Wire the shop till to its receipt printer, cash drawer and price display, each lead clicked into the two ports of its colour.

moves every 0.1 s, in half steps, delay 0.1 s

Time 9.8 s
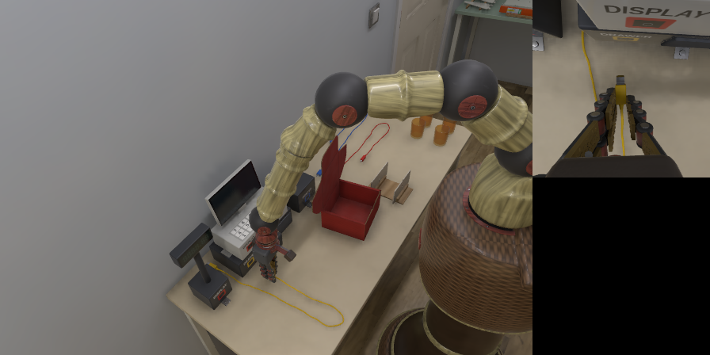C544 R468769419495600503554500584015e525609415

R481504518500514500500
R484502512500506500500
R495498507
R501496502
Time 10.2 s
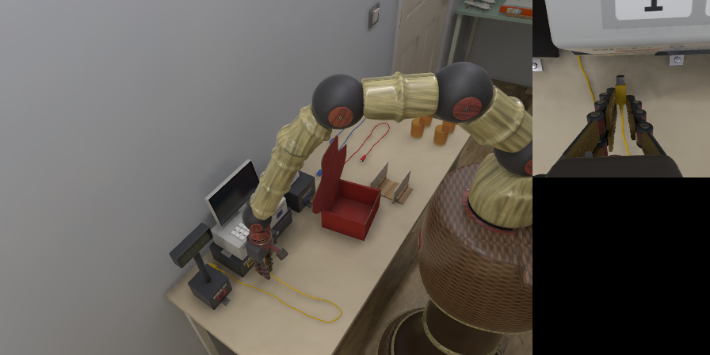C544 R464770422496600503562500579015e524611417

hold
hold
R492496509
R482498519
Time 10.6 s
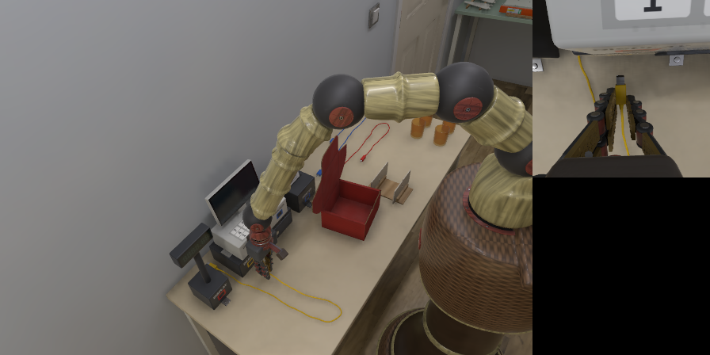C544 R464770422496600503562500579015e524611417

R476498524
R479498522
R482494516
R489494511
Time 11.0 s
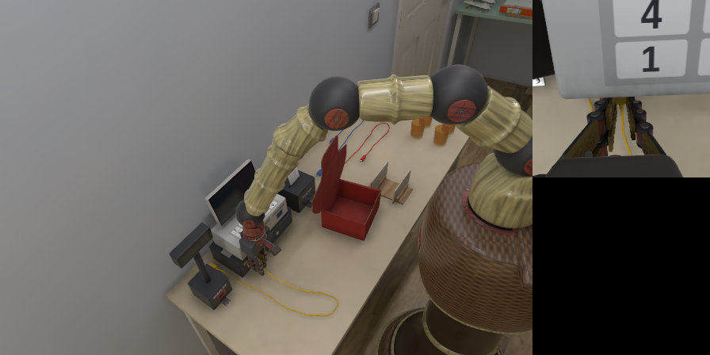C544 R459770426496600503562500579015e523614419

R492496509501500502500
R489494511502500503500
R487494513
R486492514502500506500
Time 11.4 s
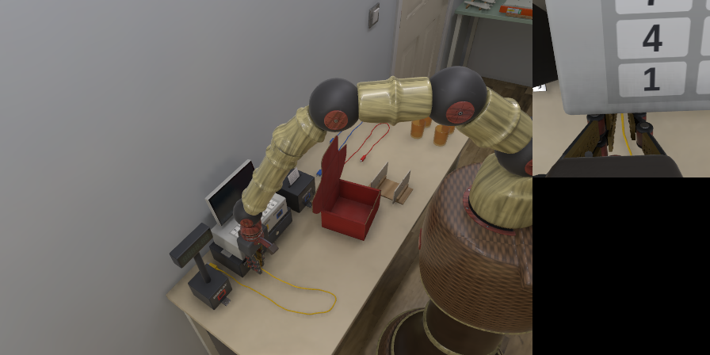C544 R457771428496600503561500579015e522615420

R482492516
R481492518
R482490516
R482490516504502505500
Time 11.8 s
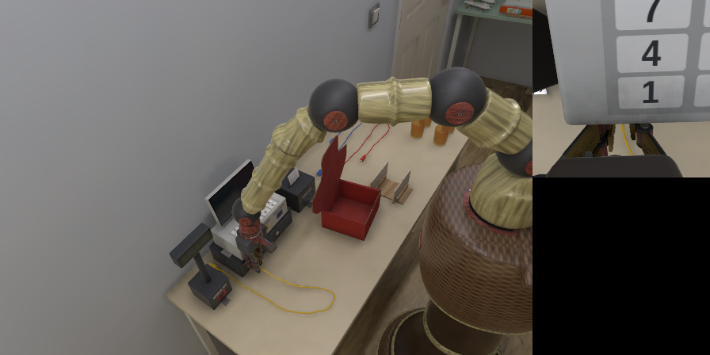C544 R456771429496600503561500579015e522616421

R482490516505502506500
hold
R487492513504502505500
R493494508502502503500
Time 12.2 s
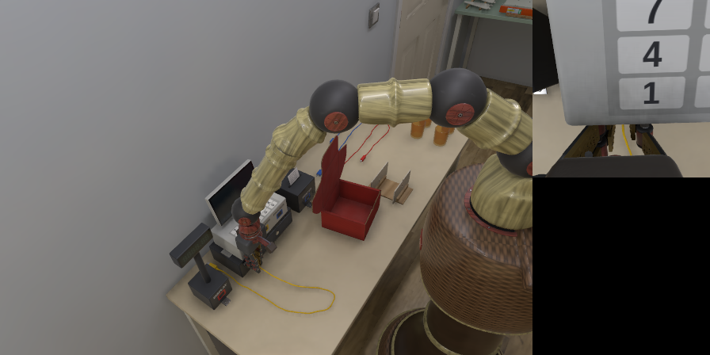C544 R456771429496600503561500580015e521617421

R500494503500502503500
R503496500498502501500
R504496499500502500500
hold
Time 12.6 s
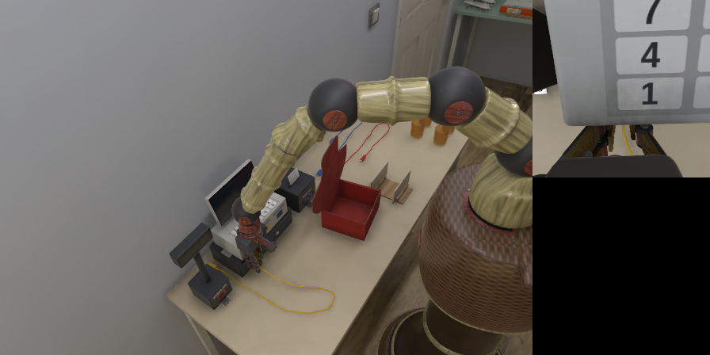C544 R456771429496600502561501579015e522616421

hold
R504496502500502500526
hold
hold
hold
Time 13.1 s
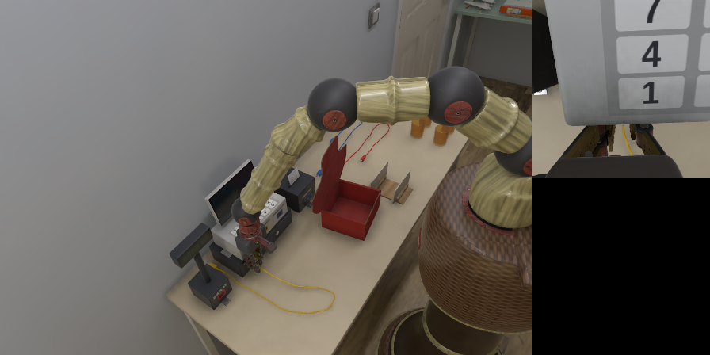C544 R456771428496600503561500579015e522616421

hold
hold
hold
hold
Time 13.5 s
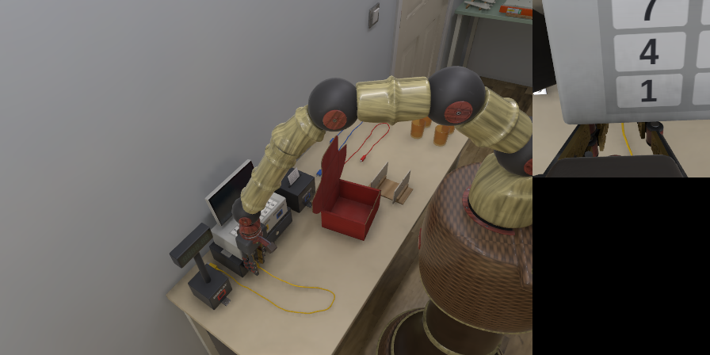C544 R456770428496600503562500579038e522616421

R504494499
R509484495
R510474487
R504462463500498500500
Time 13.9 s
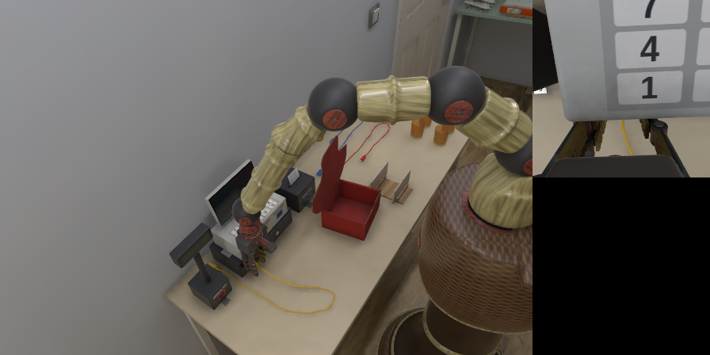C544 R457770428496600503562500579041e522615420

R496462440500496500500
R484474431500494500500
R476490437500494500500
R478498456
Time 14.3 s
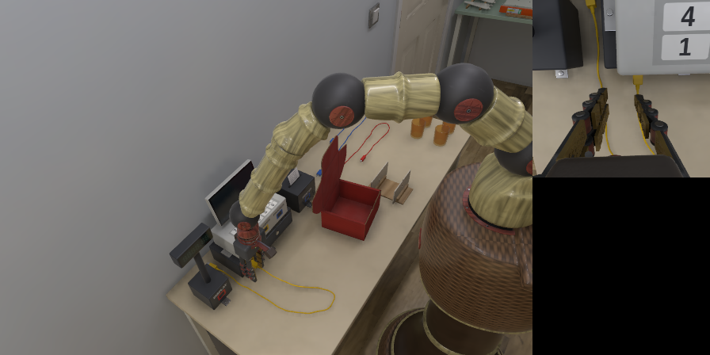C544 R456763417496600503560500580041e523610413

R485498474500498500500
R497498490
R503496498
hold
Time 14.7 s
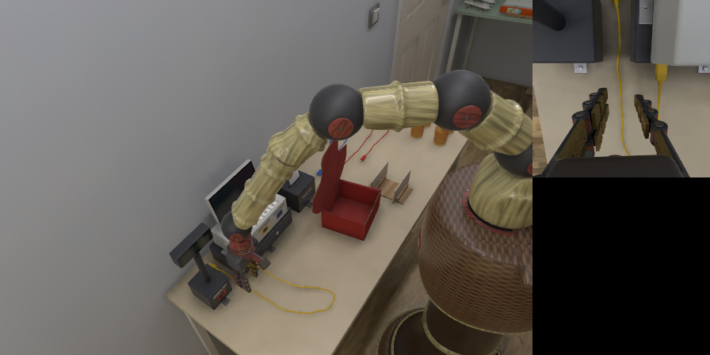C544 R452764410496600504558499581041e522612409

hold
R503510500500500500481
R500526500
R503540500
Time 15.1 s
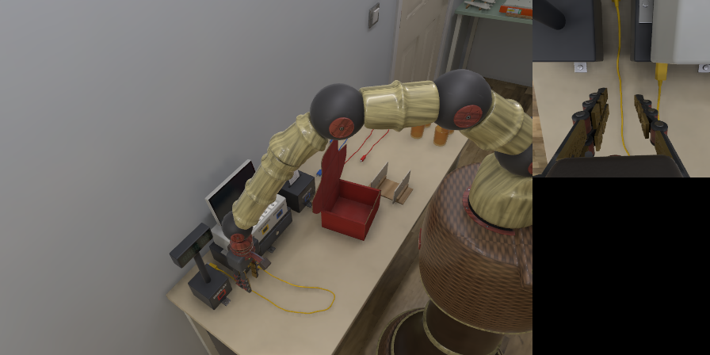C544 R452764410496600503558500581041e522613409

R500542500498498501500
R503540500
R501532502
R504524502
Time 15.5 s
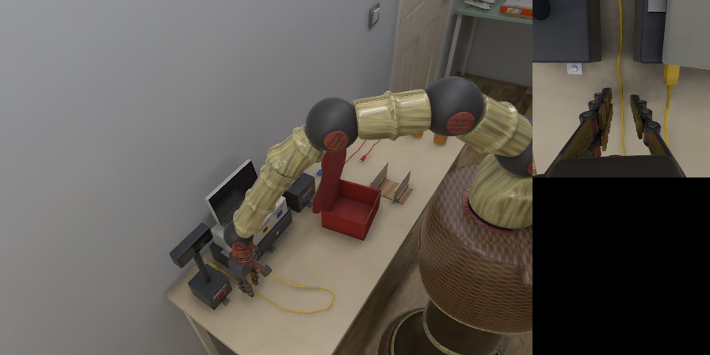C544 R452774410496600503557500582024e519620409

R503518500
R503508500
hold
R504500502500500500479
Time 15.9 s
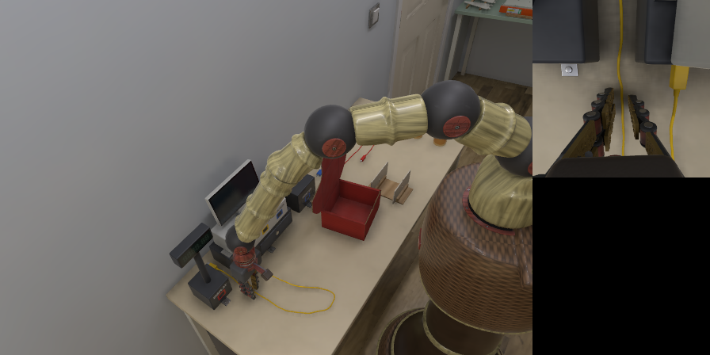C544 R452778410496600503557500582022e519624409

hold
hold
hold
hold
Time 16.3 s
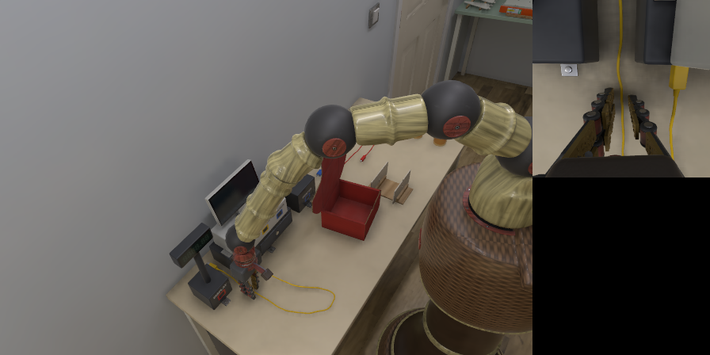C544 R452778410496600502557500582022e519624410

hold
hold
hold
hold
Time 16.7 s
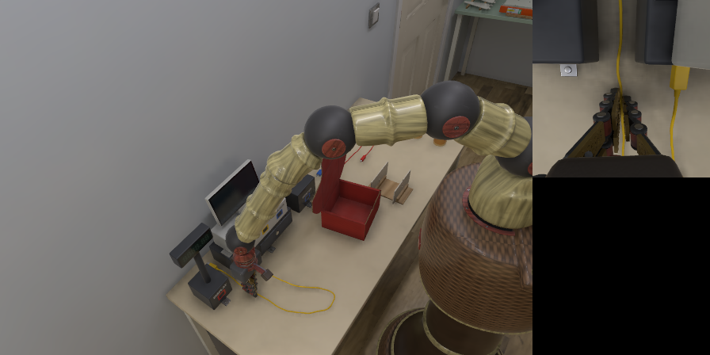C544 R452778410496600503558500582003e518624410

hold
hold
hold
R501494502
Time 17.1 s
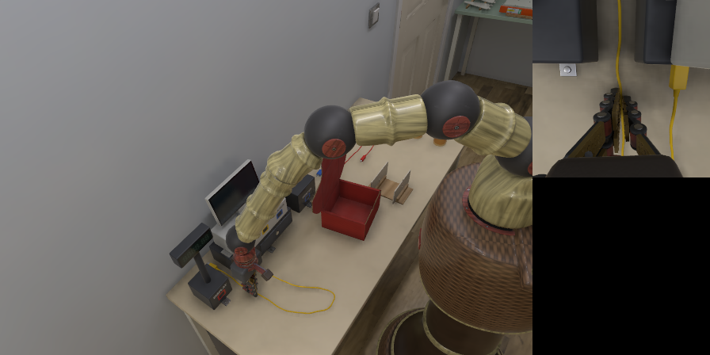C544 R452778410496600503557500582003e519624409

hold
hold
hold
R514494489
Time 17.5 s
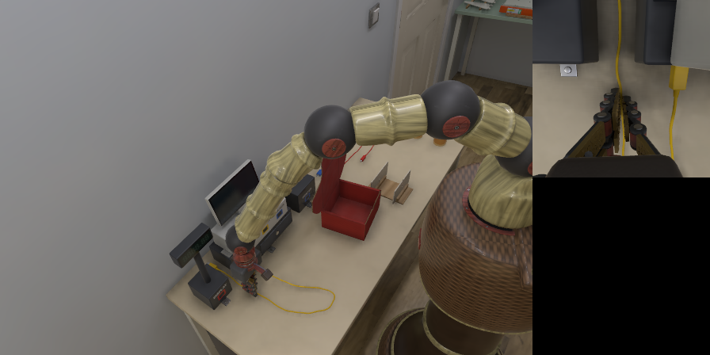C544 R452778410496600503557500582002e519624409

R530492476
R546490461
R554490455
R557492450
